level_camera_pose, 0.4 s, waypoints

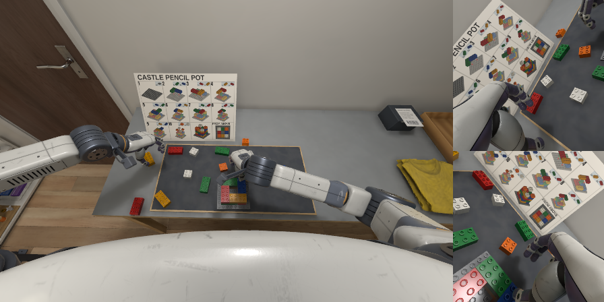R 43 608 293, 0 100 0, -31 0 95, 54, tips 15 12 124, 24 81 125, 6 81 125, -10 41 66, -22 39 60. L -268 556 327, 0 100 0, -55 0 -83, 54, tips 15 -12 125, 24 -81 126, 7 -82 125, -10 -40 66, -21 -39 59. Base. Head -1 58. Camera 696, 0 85 53, 100 0 0
R511652323500600500469500595054t500500500i500500500m500500500r500500500l500500500 L433639332500600500445500417054t500500500i500500500m500500500r500500500l500500500 B500500500 E500500

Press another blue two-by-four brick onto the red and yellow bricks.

R526652326500600499427501569054i500500501l500500499 L433639331500600500445500417054m500500501r500499499
